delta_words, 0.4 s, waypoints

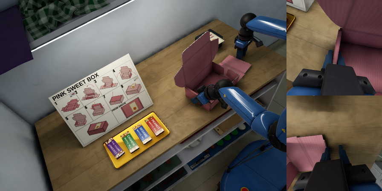R 387 906 908, 1 100 1, 72 -1 69, 30. L 93 899 634, -46 80 39, 71 7 70, 16. Base. Camera 927, -15 78 61, 98 19 0

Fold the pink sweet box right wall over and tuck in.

R left 12 up 31 near 11 tipnear 6 tipleft 6 open 2 L left 2 down 8 near 1 tipaway 1 tipleft 2 close 3 B500500500
